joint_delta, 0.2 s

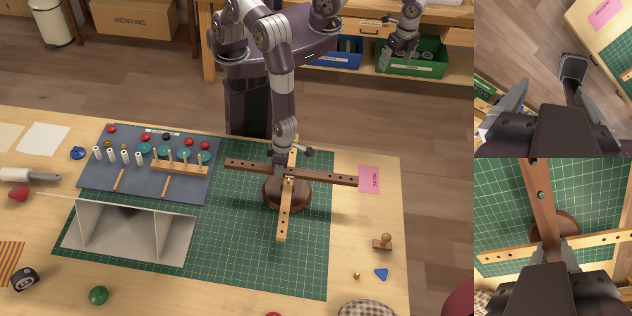R joints -2 36 40 88 0 16 127, 420 -175 138, -1 0 -100, -82 57 1, 32. L joints 35 7 20 127 0 26 -35, 285 345 313, 0 0 -100, 0 -100 0, 94. Torso joints 942. Base. Camera 1168 -665 1311, -57 25 -78, 42 91 -1

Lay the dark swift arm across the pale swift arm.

R504522505485503486493490 B500500500
